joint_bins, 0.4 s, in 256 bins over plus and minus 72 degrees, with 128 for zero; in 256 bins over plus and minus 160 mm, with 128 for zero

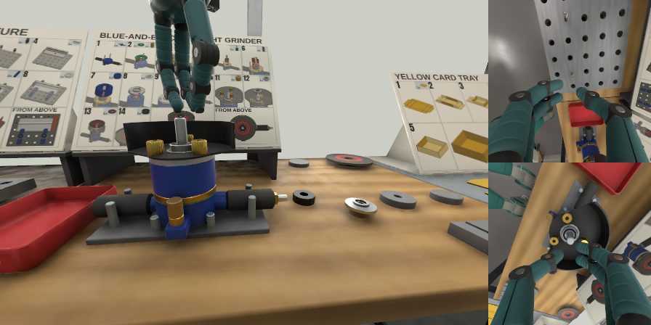R joints 123 37 -67 100 100 -99 58, 430 32 168, 5 -2 -100, 83 55 3, 18, tips 0 -18 146, 12 17 147, -12 17 146. L joints 114 118 -75 113 -69 98 14, 372 452 194, 0 0 -100, 98 -17 0, 19, tips 0 19 145, 12 -18 146, -12 -18 147. Torso joints 397. Base. Head -6 16. Camera 190 -10 151, 96 -10 -27, -11 -99 0

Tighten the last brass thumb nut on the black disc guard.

131 130 126 133 132 130 183 36 128 128 128 128 128 128 128 128 128 128 128 128 128 128 128 128 39 128 128 128 128 128 128 128 128 128 127 128 128 128 128 128
